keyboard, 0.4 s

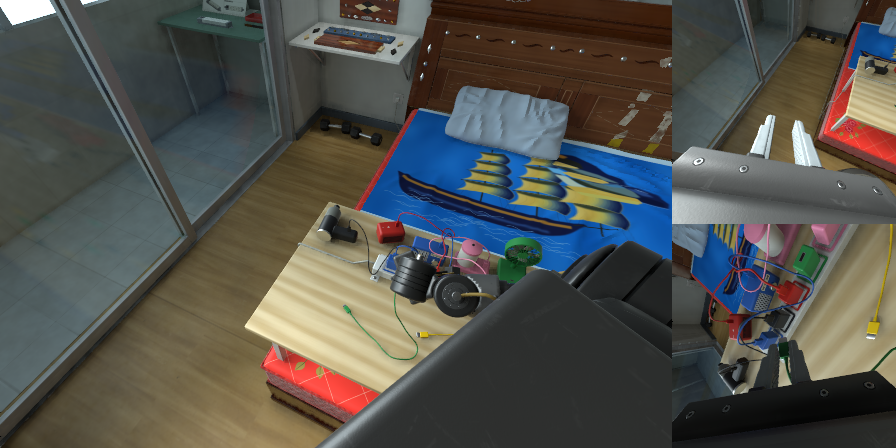R 190 698 454, 21 81 56, 34 47 -81, 14. L -568 453 162, -2 62 79, 97 19 -13, 25. Base. Head -35 48. Camera 1601, 0 74 67, 100 0 0

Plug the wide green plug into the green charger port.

R> d12 r19 w1 i4 e24 j15 x7
